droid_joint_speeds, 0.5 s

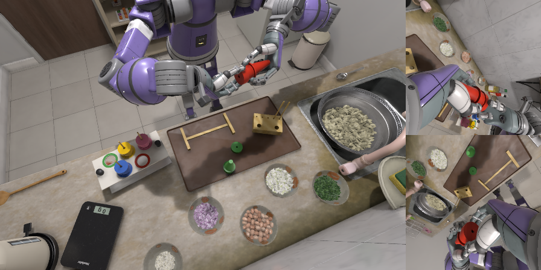R joints 100 37 -50 84 125 -93 142, 466 -32 400, -18 98 -1, -14 -3 -99, 46, tips 12 16 124, 24 77 125, 8 77 125, -10 43 56. L joints 95 50 -52 129 -110 60 -24, 460 4 401, 21 -98 -5, -72 -18 67, 33, tips 15 -22 124, 23 -70 125, 6 -71 125, -10 -43 56. Torso joints 494. Base. Camera 814 -256 855, -42 13 -90, 34 94 -2

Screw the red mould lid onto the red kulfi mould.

[-0.07, 0.13, 0.04, 0.26, -0.18, 0.27, -0.29, 0.35, 0.005, -0.015, 0.000, 0.000, 0.020, 0.000, -0.003, 0.019, 0.000, 0.000, -0.002, 0.010, 0.13, -0.15, 0.06, -0.40, 0.80, 0.33, 0.19, 0.81, 0.000, 0.000, 0.000, 0.000, 0.000, 0.000, 0.000, 0.000, 0.000, 0.000, 0.000, 0.000, 0.000, 0.000, 0.000, 0.000]
